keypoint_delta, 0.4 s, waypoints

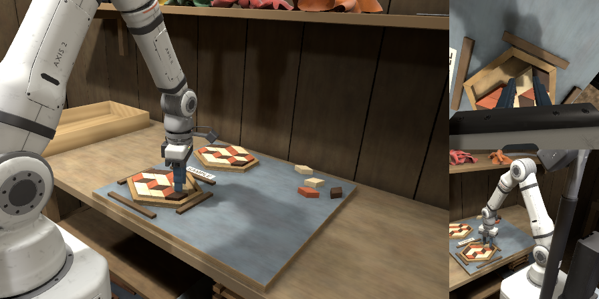R -101 434 827, 1 100 1, -13 1 -99, 29. Base. Camera 495, 2 37 93, 100 -4 0

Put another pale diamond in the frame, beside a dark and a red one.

R500505499501500515497501486 B500500500
